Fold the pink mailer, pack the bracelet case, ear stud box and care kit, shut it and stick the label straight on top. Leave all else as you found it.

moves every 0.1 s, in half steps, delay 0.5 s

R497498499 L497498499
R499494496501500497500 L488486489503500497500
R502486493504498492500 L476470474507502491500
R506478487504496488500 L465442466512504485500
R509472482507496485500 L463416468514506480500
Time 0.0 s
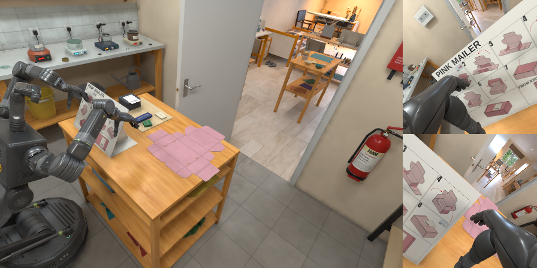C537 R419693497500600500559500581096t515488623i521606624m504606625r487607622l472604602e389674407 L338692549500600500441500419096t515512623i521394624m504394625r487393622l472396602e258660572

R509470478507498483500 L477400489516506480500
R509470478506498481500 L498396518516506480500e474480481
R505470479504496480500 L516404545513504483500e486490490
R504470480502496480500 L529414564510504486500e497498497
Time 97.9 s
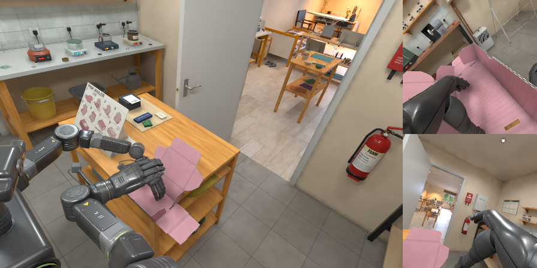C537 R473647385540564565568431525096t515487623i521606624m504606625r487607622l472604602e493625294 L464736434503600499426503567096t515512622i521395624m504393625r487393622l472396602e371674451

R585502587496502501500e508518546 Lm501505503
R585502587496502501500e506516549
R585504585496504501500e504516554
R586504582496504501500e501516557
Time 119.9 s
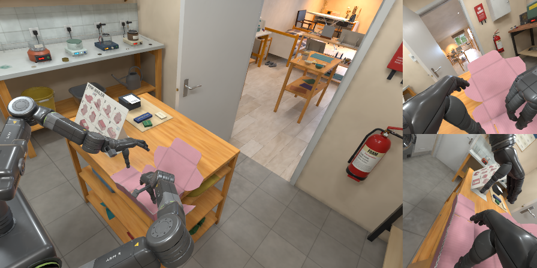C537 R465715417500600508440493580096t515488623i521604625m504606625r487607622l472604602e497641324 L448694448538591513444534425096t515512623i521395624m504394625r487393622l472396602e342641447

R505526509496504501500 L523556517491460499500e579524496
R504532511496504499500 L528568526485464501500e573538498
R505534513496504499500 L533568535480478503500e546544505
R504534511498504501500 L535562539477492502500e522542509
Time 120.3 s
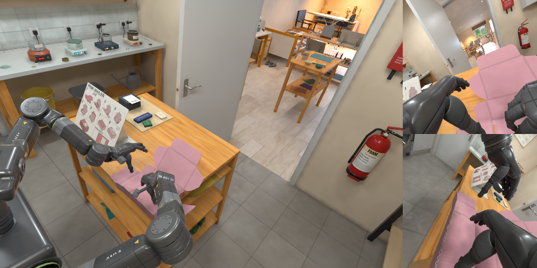C537 R466718418500600506442495581096t515488623i521604625m504606625r487607622l472604602e497642326 L449700448537590524469536412096t515512623i521395624m504394625r487393622l472396602e355641447

R503528509498504501500 L530548538480502503500
R502522506 L524536532482506502500
R501510502 L514520516
R499504498500502500500 L506506506496504499500
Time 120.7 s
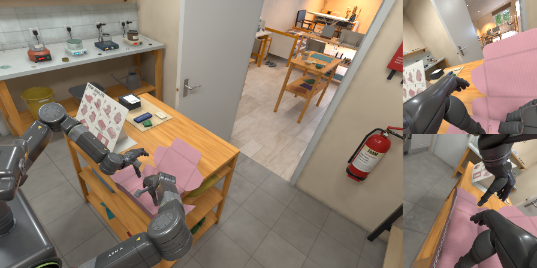C537 R467725420499600503444497583096t515488623i521604625m504606625r487607622l472604602e497645331 L454712453531592523490528404096t515512623i521395624m504394625r487393622l472396602e368647446

hold
hold
hold
L497498499
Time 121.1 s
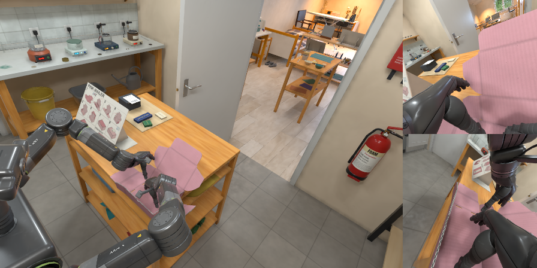C537 R468729422499600502445498584096t515488623i521604625m504606625r487607622l472604602e497648333 L459720459530595511488515402096t515512623i521395624m504394625r487393622l472396602e369653448

hold
R497496499
hold
hold
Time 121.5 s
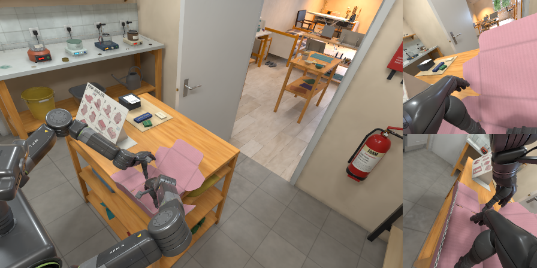C537 R468729422499600502446498584096t515488623i521604625m504606625r487607622l472604602e496648333 L459720459530595511487515402096t515512623i521395624m504394625r487393622l472396602e369653448

hold
R499510498 L499514498
R499524498 L499528498
R501534497 L499536498
R502530499 L502530499
R499526498 L501522497500500500500
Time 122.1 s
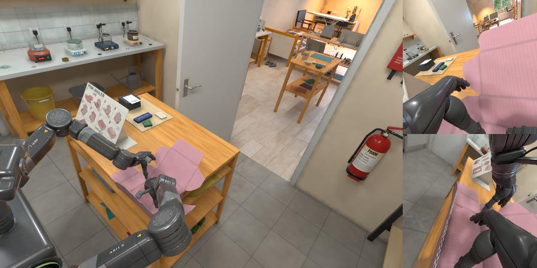C537 R468729422499600502446498584096t515488623i521604625m504606625r487607622l472604602e496647333 L459720459530595511487515402096t515512623i521395624m504394625r487393622l472396602e369653448

R497524499 L499514496e506506500
R499522496 L496508495e506500498
R499526496 L493506492504500499500
R499528496t500502501 L486500484508500499500
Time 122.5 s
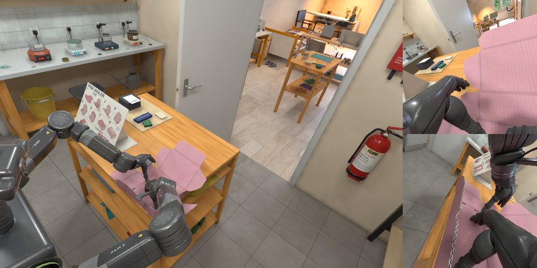C537 R468735422499600502446498584096t515488623i521604625m504606625r487607622l472604602e497651334 L459726459530595511487515402096t515512623i521395624m504394625r487393622l472396602e370657449

Rm499502501 L476498474512500498500
R500526494t500504501 L472494468514500497500
Rt500505502 L468496464514498497500r499503501e503492497
Rm499504502 L468500464512498498500r499504501e507492495
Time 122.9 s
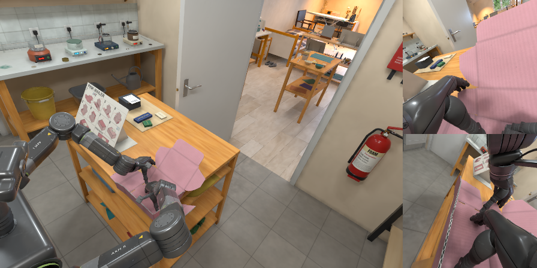C537 R468736422499600504446496584096t515486622i521604625m505605625r487607622l472604602e497652335 L459728458531594512487516402096t515512623i521395624m504394625r487393622l472396602e371657449

Rt499506502 L471506466510500499500
Rt500506502 L478514474510500499500r499505502
Rm498504501 L487520486510500499500e510528503
Rt501506502 L494526496513500500500i500502501e512540504
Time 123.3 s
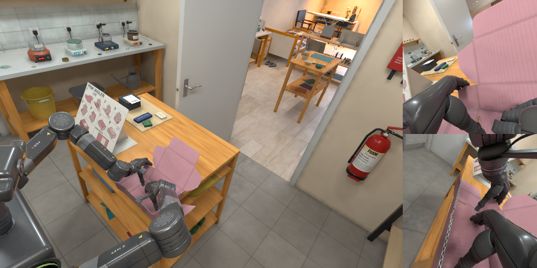C537 R468736422499600504446496584096t515485622i521604625m505605624r487607622l472604602e497652335 L454728453532592521488526404096t515512623i521393624m504393625r488390621l472396602e370657449

Rm498505501 L497530499512500498500i500504501r500504501e517540500
Rt501506502 L500524500508500499500i499506502e513526500
Rm498505500 Li499507502r501500500
Rt501506502 Lr500498499
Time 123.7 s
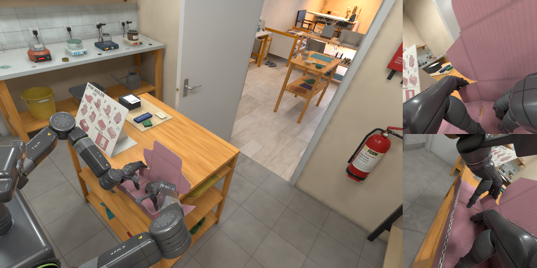C537 R468736422499600504446496584096t515486623i521604625m505605626r487607622l472604602e497652335 L450729448534590528488534407096t515512623i521392623m504393625r487393622l472396602e372658448

Li500505502r500497499
Li500507502
R499520498t502506502m499505500 Li500508502
R499504498 Li500509502
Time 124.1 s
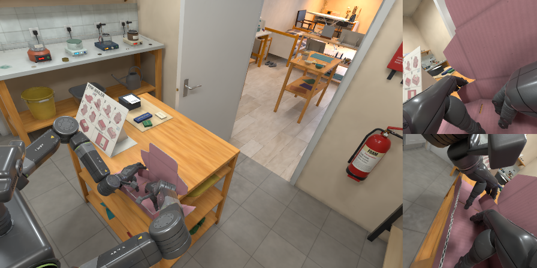C537 R468736422499600505446496584096t514487623i521604625m504606626r487607622l472604602e497653335 L449730448535588533488539409096t515512623i521393623m504393625r487396622l472396602e373662449

R499488498t502506502 Li500510503
R498474501 Li500510503
R500462500497500499500t501507501i500494501m501492500r500494500l500496502 Li500511503
R501458496499498496500t499509500i500489501m501485500r500489500l500492504 Li499508502
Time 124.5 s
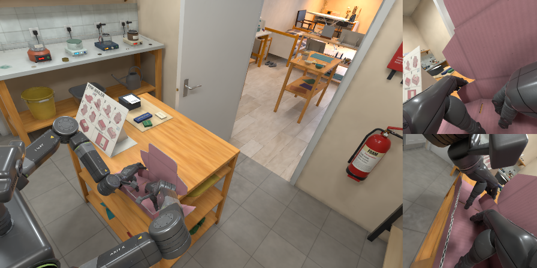C537 R468736422499600504446496584096t514487623i521604625m504606626r487607622l472604602e497652335 L449730448535588533489539409096t515512623i521396624m504393625r487393622l472396602e373662449

R500452489497496492500t499510500i500490500m501486500r500488500
R504444486499496490500t499509500i500494499m500490500r500488500l500495502
R509434482500494487500t500503500i500494499m500490500r500495500l501494503 Lt500498501i500504501
R517432475502492489500t500503500i500497500m500496500r500495500l501494503
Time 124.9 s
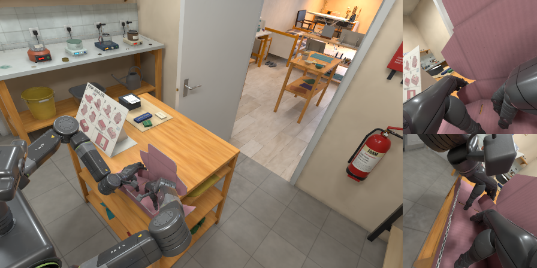C537 R468732422499600502446498584096t516494625i521602625m503608626r488605622l472603603e496649334 L449730449535588532489538408096t515514622i521401626m504393625r487393622l472396602e373662449

R525428468504490488500i500497500m500496500 Lt500497501i500503500
R534428458509488488500t500512499i500496500l500497501
R546428450513484489500t500499500i500499500
R557432440518482492500t500504500i500497500m500497500 Li500504501
